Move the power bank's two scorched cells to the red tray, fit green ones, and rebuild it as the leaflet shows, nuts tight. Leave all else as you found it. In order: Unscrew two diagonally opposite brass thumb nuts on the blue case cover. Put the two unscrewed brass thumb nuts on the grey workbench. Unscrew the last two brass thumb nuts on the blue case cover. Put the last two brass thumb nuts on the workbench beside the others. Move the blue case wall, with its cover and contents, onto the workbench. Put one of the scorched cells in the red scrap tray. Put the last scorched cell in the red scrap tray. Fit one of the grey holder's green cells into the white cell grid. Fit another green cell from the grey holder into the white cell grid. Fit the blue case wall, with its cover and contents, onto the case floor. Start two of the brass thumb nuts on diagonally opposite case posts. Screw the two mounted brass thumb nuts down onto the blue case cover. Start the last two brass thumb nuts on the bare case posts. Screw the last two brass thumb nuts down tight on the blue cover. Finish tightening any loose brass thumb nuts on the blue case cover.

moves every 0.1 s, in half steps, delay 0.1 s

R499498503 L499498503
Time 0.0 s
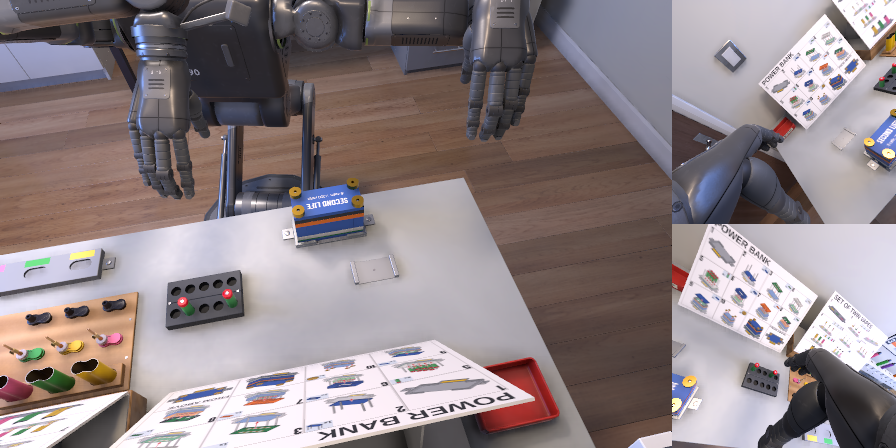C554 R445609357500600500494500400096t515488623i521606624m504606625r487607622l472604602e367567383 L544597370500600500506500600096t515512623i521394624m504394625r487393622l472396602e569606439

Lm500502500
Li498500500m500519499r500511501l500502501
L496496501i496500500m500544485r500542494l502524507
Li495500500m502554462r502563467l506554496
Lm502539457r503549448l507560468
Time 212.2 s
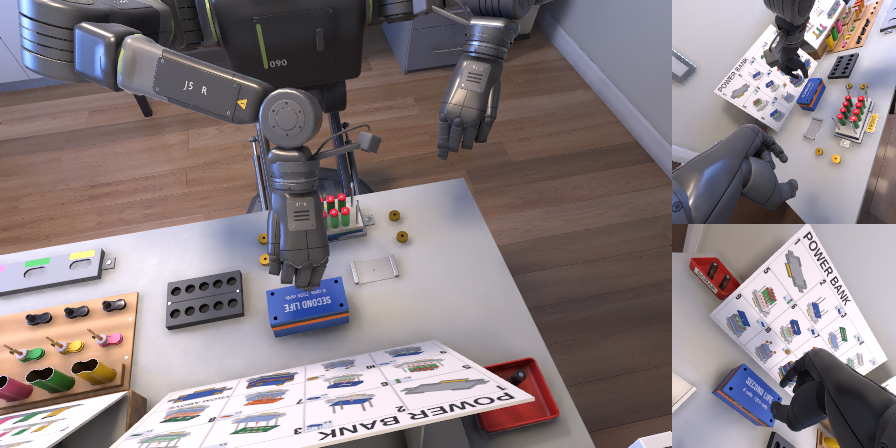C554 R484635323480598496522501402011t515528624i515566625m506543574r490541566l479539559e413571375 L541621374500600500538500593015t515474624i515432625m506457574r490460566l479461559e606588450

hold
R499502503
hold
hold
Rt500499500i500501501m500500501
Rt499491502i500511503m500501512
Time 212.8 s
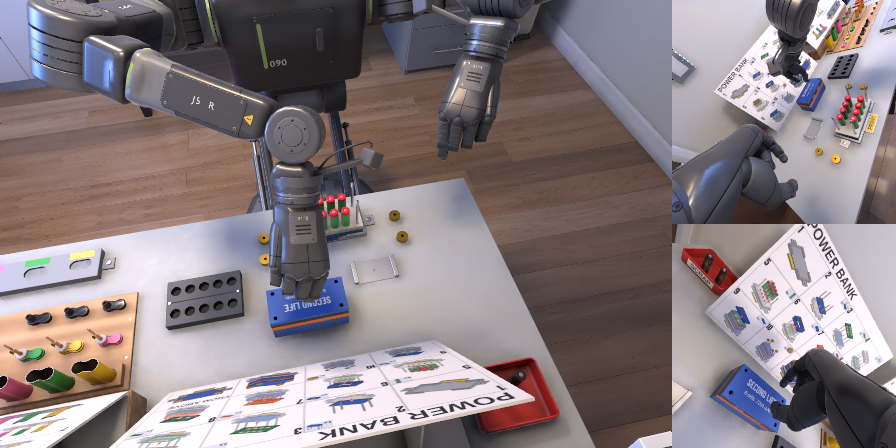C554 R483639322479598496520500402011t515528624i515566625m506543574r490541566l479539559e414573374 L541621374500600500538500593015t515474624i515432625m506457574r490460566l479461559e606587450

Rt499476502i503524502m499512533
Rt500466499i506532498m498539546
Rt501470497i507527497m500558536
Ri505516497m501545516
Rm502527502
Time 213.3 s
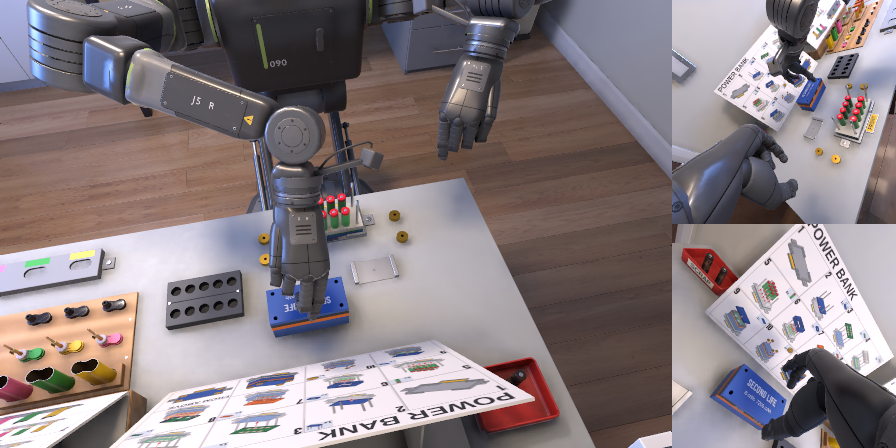C554 R484639322479598496520500402079t515495625i521600626m505580623r490541566l479539559e414573374 L541621374500600500538500593015t515474624i515432625m506457574r490460566l479461559e606588450

Rt500498499
hold
R498500501t500506501i500498501m500498500
R496518501t500512501i500492501m500491500
R496540501t500516501i500489501m500488500
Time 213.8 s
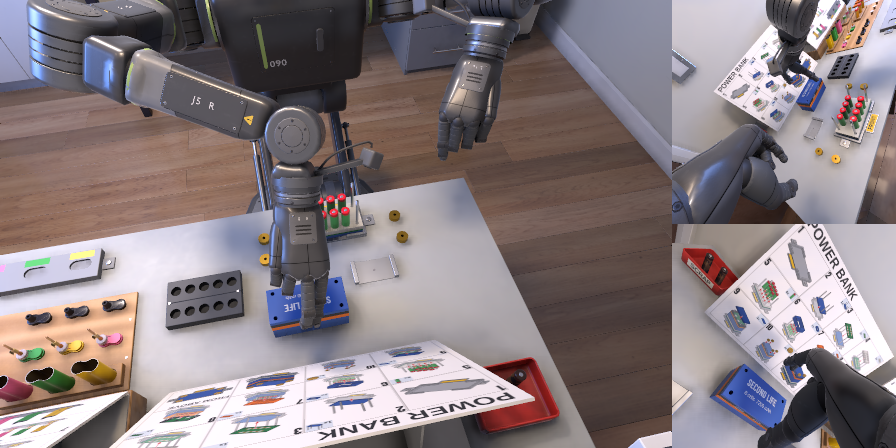C554 R484639322479598495520500402096t515490623i523606624m506606625r490541566l479539559e414573374 L541621374500600500538500593015t515474624i515432625m506457574r490460566l479461559e606588450

R496558501t499513500i501488500m500488500
R497560499499498498500t499506500i501489500m500489500e506530489
R498554501t500506500i500498500m500498500r500500499e507524491
R499546503t501512500i499495500m500495499r500500498l500501498e510522492
R497540503t500500501i500498500m500497500r500499500l500501500
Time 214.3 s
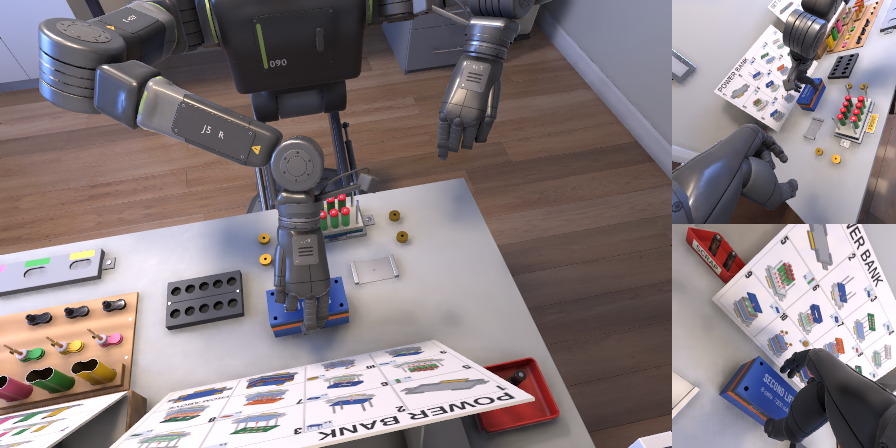C554 R483653322480598495521500402067t515507624i524589626m506589625r490541566l479539559e415580371 L541621374500600500538500593015t515474624i515432625m506457574r490460566l479461559e606587450

R498534501t500497500m500497500l500500501
R498522501t500494500r500500501
hold
R496498501t500499500
hold
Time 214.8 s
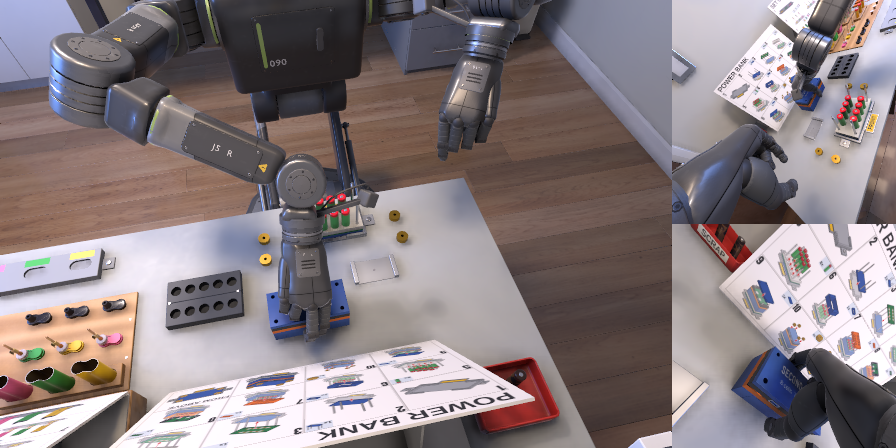C554 R483660322480598495521500402065t515507625i524587625m506587625r490540566l478539560e416584370 L541621374500600500538500593015t515474624i515432625m506457574r490460566l479461559e606587451

hold
hold
Rt500504500i500495500m500495500
hold
Rt500504500i500495500m500495500
Rt500504500i500501500m500501500
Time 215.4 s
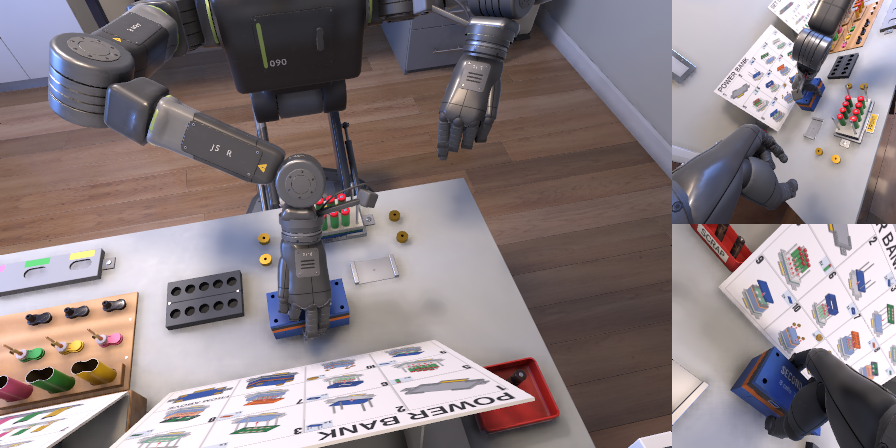C554 R483660322480598495521500402058t515510625i524583626m506583625r490540566l478539560e416584370 L541621374500600500538500593015t515474624i515432625m506457574r490460566l479461559e606587451

Rt500504500
Rt500503500i500498500m500498500
Rt501514498i499491499m500491498r500500498l500500498
Rt501524496i499486499m500486498r500500497l501500497
R498492501t502528494i499485498m500486497
R499482503t502529494i499484498m499484497r500500497l501501497
R499466503r500500497
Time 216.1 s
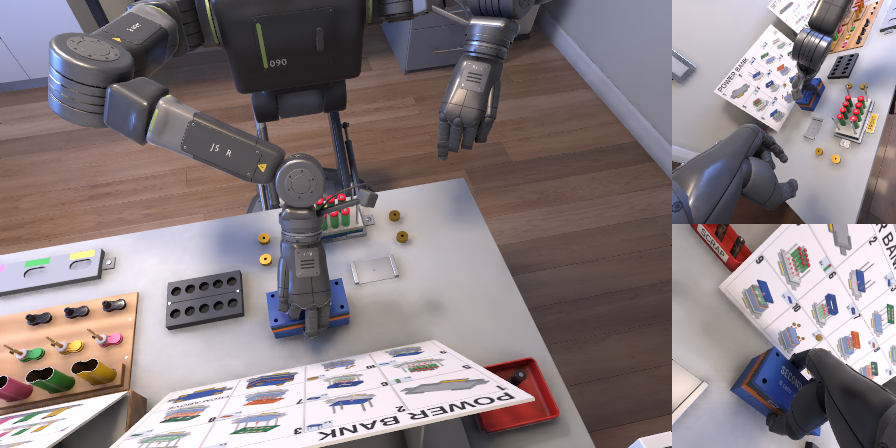C554 R483660322480598495521500402052t515514624i524581625m507581625r491540563l479539557e416583370 L541621374500600500538500593015t515474624i515432625m506457574r490460566l479461559e606587451

R499452503l500500498
R499438503t501530493r499500497l500500498e497468510
R498428501e497462514
R500422504r500501497l500501498
R500422511
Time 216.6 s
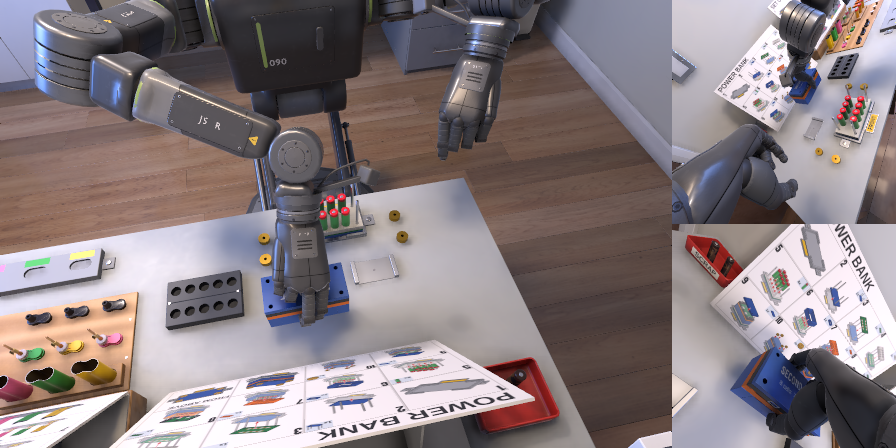C554 R483646322480598495521499402052t515513624i524581625m506580625r490540559l479540554e415577372 L541621374500600500538500593015t515474624i515432625m506457574r490460566l479461559e606587451

R502430525
R506450547t502529494m500485496r500501498l500501498
R509470565e502472514
R511486575e506472515
R510494578t502530493r499502499
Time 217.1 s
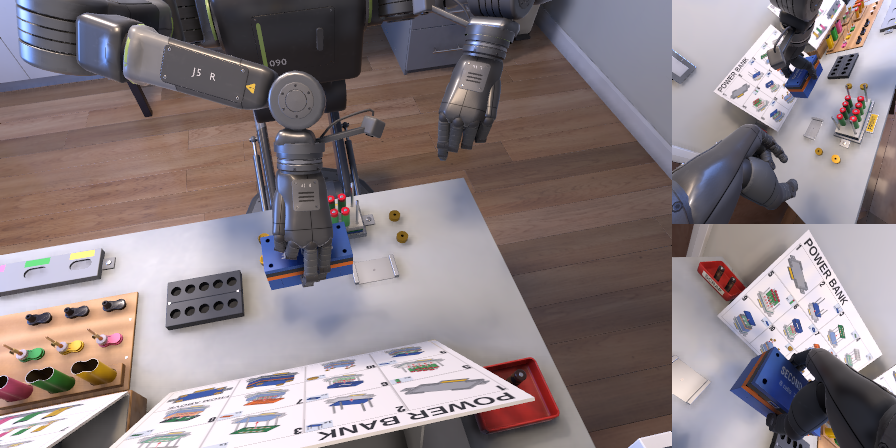C554 R485633333480598495521499402052t515513624i524581625m507580625r490542556l478542551e413569376 L541621374500600500538500593015t515474624i515432625m506457574r490460566l479461559e606587451

R512496577
R512498577
R511498575e522482511
R511498575e522482511
R510498574e524482512
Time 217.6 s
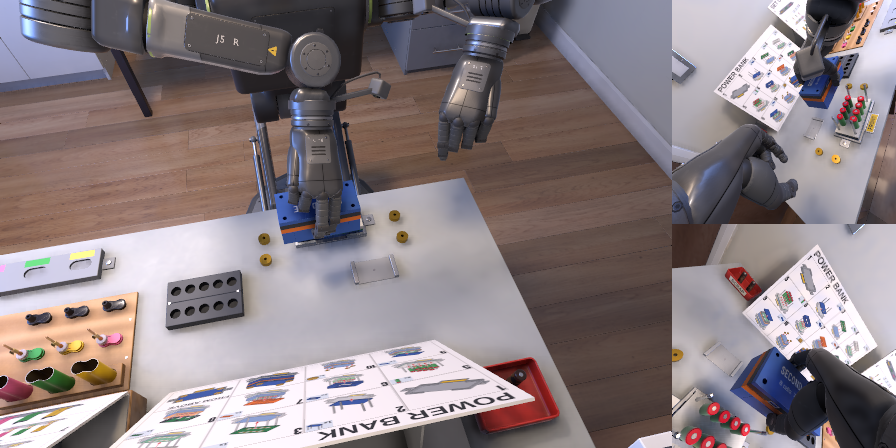C554 R489633353480598495521499402052t515513624i524581625m507580625r490543556l478542551e416563379 L541621374500600500538500593015t515474624i515432625m506457574r490460566l479461559e606587450

R508498563
R507498549
R503496533
R500496522
R499496513
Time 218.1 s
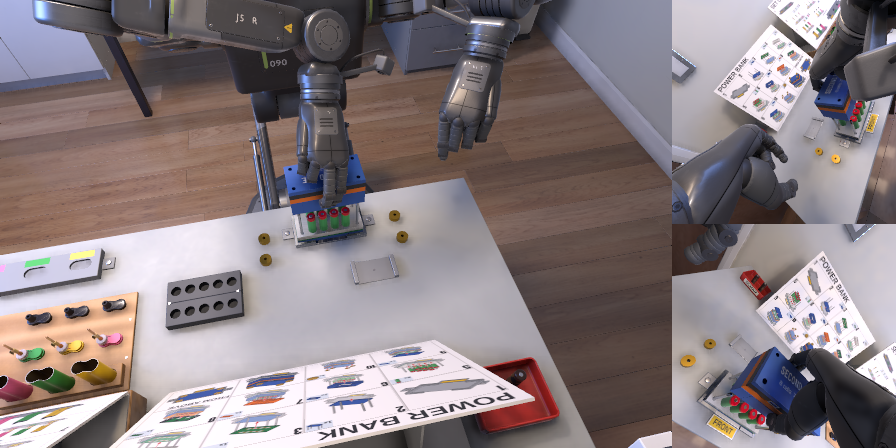C554 R491633366480598495521499402052t515513624i524581625m507580625r490543556l478542551e420560381 L541621374500600500538500593015t515474624i515432625m506457574r490460566l479461559e606587450

hold
R499496503
hold
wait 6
R497506503497500499500
R496514506
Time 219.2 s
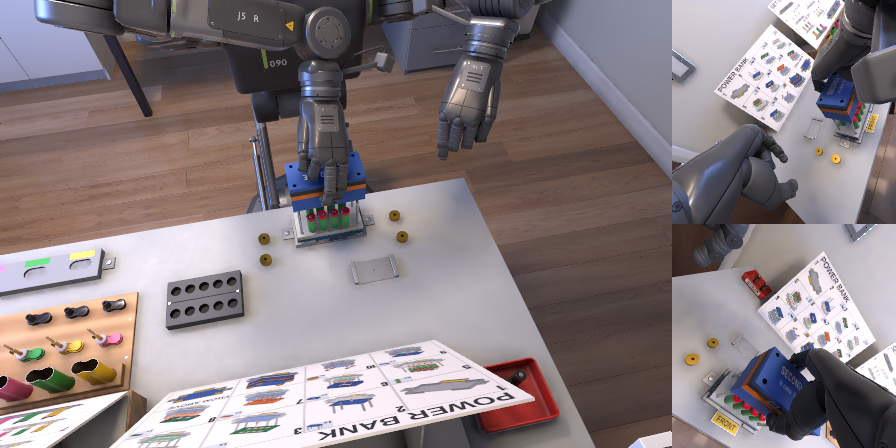C554 R491633367480598495521499402052t515513624i524581625m507580625r490543556l478542551e421560381 L541621374500600500538500593015t515474624i515432625m506457574r490460566l479461559e606587450

R496514506497500499500
R497508503
R499508503
R499508503
hold
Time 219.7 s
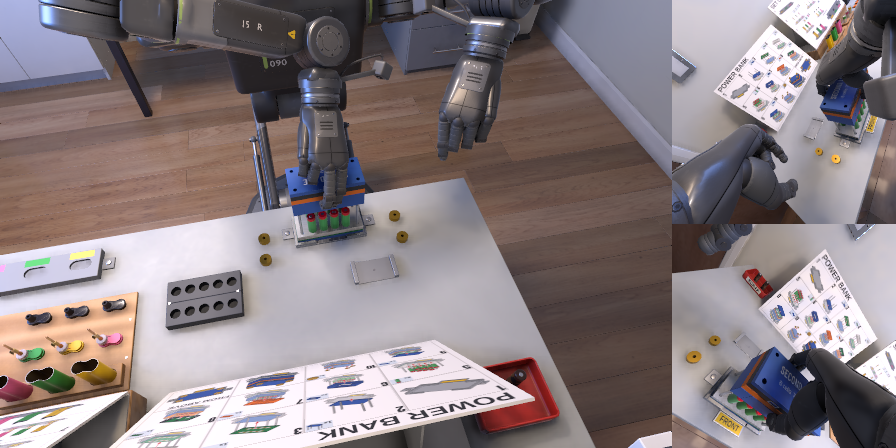C554 R491637367481598494521498402052t515513624i524581625m507580625r490543556l478542551e422561381 L541621374500600500538500593015t515474624i515432625m506457574r490460566l479461559e606587450

hold
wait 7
R497502499499498498500
R497508497501496497500
R500508500501500497500
R501502504
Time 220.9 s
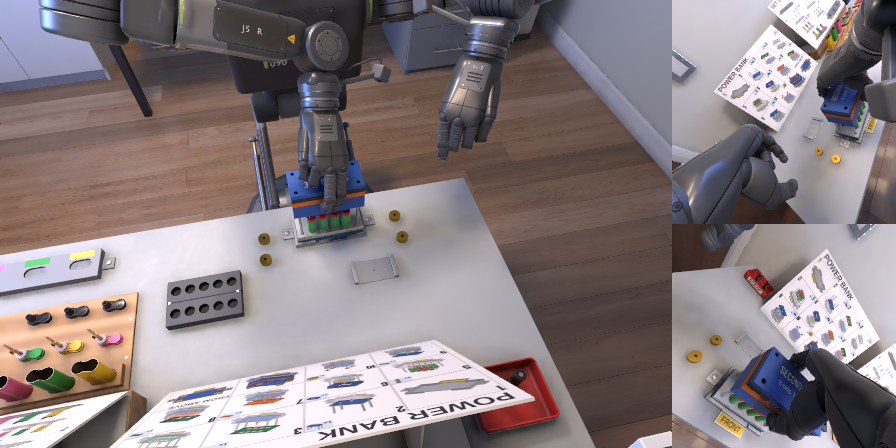C554 R491639367482598494522498403052t515513624i524580625m506580625r490543556l478542551e421562380 L541621374500600500538500593015t515474624i515432625m506457574r490460566l479461559e606587450

R500502504500504500500
R496502506
R495502504500498500500
R494502500500496500500
Rt503529494
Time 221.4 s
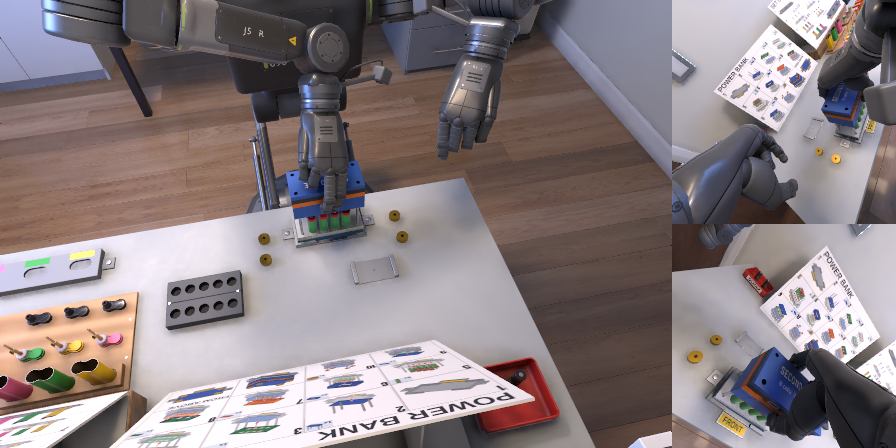C554 R491640367482598494521497402052t515513624i524580625m506580625r490543556l478542551e422563380 L541621374500600500538500593015t515474624i515432625m506457574r490460566l479461559e606587450

R497502499
R500502500500504500500e510496503
R501502502
R500502504500500500500
R496502506502496499500
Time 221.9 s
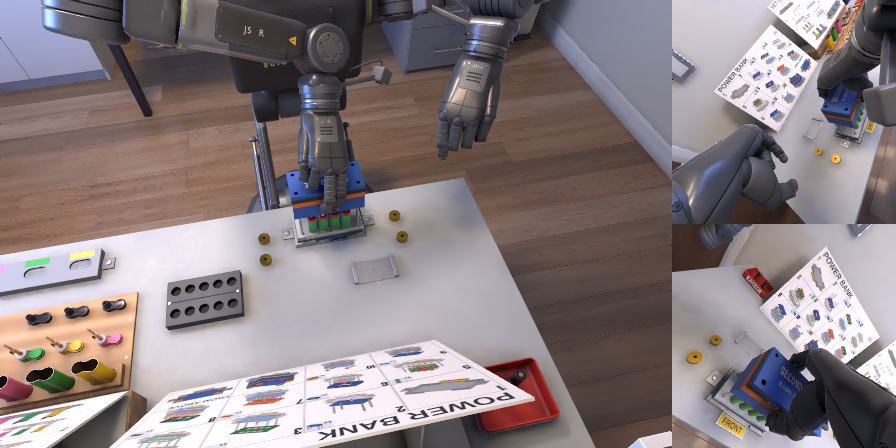C554 R491640367482598493520497402052t515513624i524580625m506580625r490543556l478542551e423562380 L541621374500600500538500593015t515474624i515432625m506457574r490460566l479461559e605587450

R494502502
R494504500
R496504501501502502500
R498504501
hold
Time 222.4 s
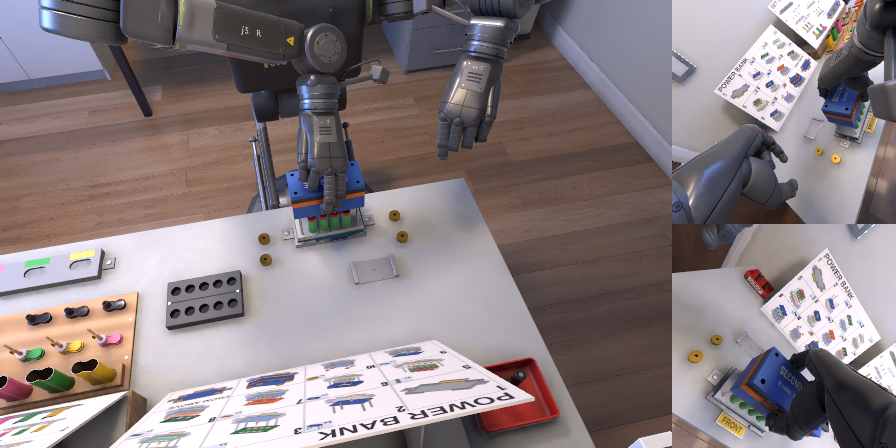C554 R491640367482598493521497402052t516513624i524580625m506580625r490543556l478542551e422562380 L541621374500600500538500593015t515474624i515432625m506457574r490460566l479461559e605587450

R498504501502500499500
hold
hold
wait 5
R496500501
R498496501503500501500
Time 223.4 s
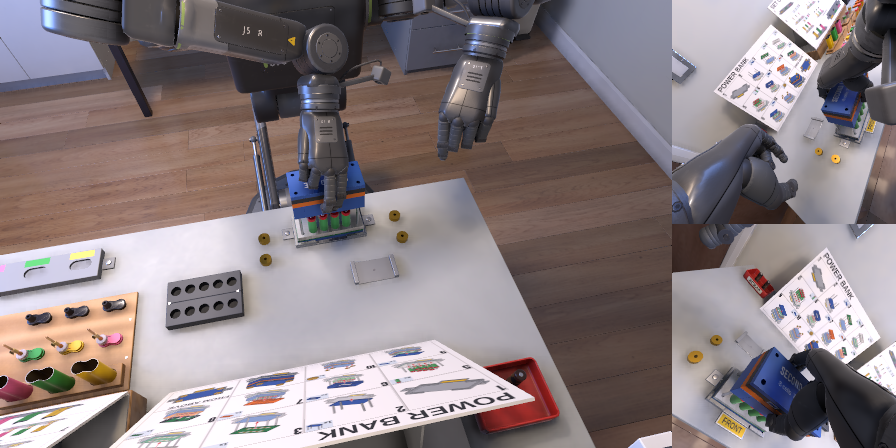C554 R491640367482598493521497402052t515513624i524580625m506580625r490543556l478542551e422562380 L541621374500600500538500593015t515474624i515432625m506457574r490460566l479461559e605587450

R498492501504498500500
R498488501
hold
R499492503
hold
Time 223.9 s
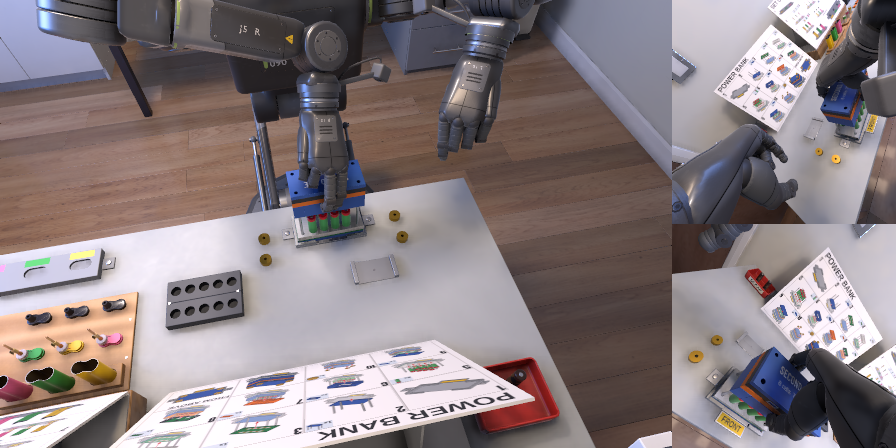C554 R491638367482598495522499402052t516513624i524580625m506580625r490543556l478542551e421562380 L541621374500600500538500593015t515474624i515432625m506457574r490460566l479461559e605587450

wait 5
Rt501531493
hold
hold
R497500499499498498500t502530494
R497502499499496498500
R498504501499498498500
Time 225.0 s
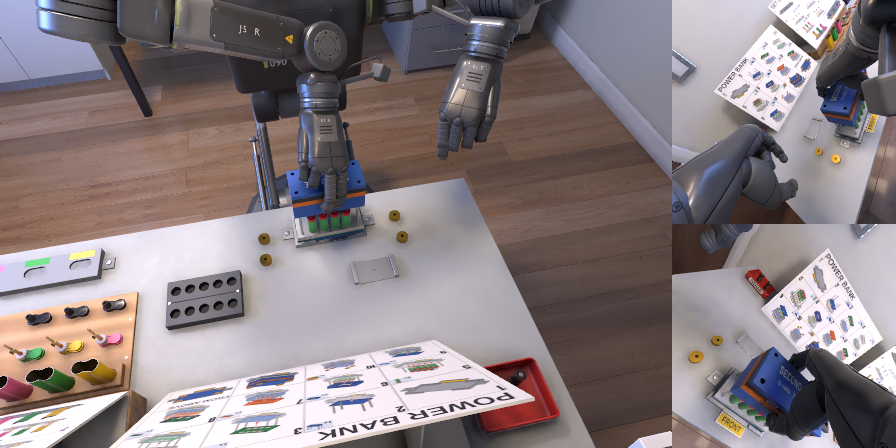C554 R491639367482598495523499403052t516513624i524580625m506580625r490543556l478542551e421562380 L541621374500600500538500593015t515474624i515432625m506457574r490460566l479461559e606587450

R501502504499502498500
R500500504499504498500
R498500505
R495500504500498500500
R494500500500496500500
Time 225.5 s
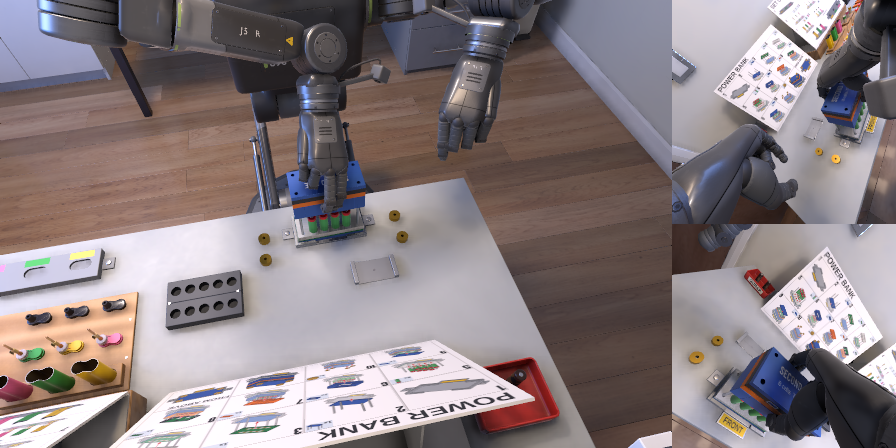C554 R491639367483598494521498402052t515513624i524580625m506580625r490543556l478542551e421563380 L541621374500600500538500593015t515474624i515432625m506457574r490460566l479461559e605587450

R495500498
R499500498502500499500
R503496501500504500500
R503496503
R500496506500498500500
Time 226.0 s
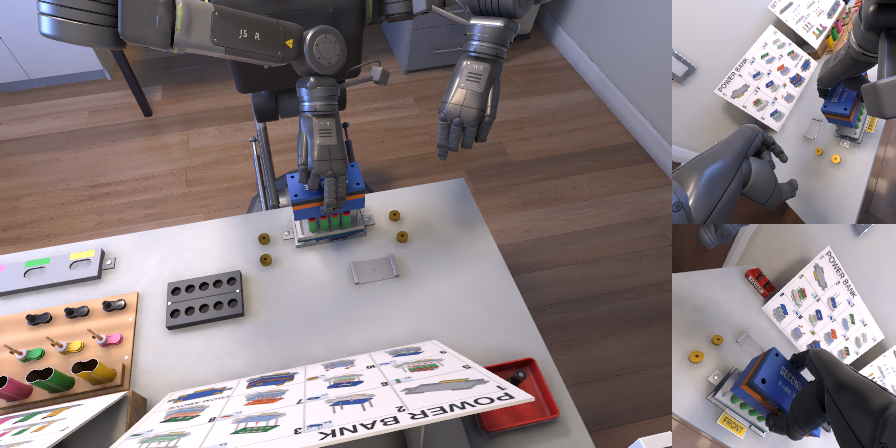C554 R491640367483598495521499402052t516513624i524580625m506580625r490543556l478542551e421563379 L541621374500600500538500593015t515474624i515432625m506457574r490460566l479461559e606587450

R496496506500494500500
R495496504499498498500
R496498500t500530493
hold
R500498500
